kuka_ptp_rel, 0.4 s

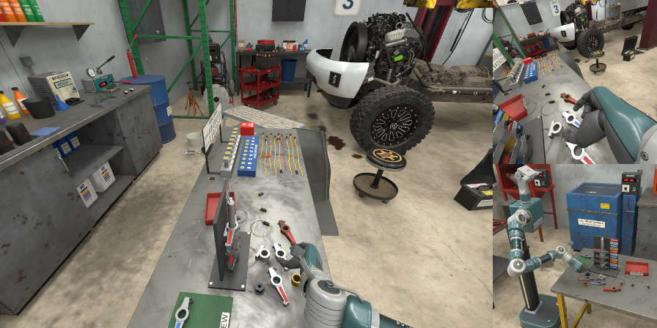R joints 32 53 -66 122 -8 -66 142, 533 -124 937, 56 51 -65, 69 -73 2, 26, tips 15 18 125, 14 75 125, 7 43 74, -10 40 66, -22 39 59. Torso joints 768. Base. Camera 142 -5 1509, 84 0 -55, 0 -100 0

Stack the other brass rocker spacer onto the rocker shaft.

PTP_REL {A1 -6.94, A2 9.70, A3 -0.20, A4 -10.51, A5 -10.23, A6 30.63, A7 6.78}
GRIP(26.2)
SET_torso({t1 -1.0})
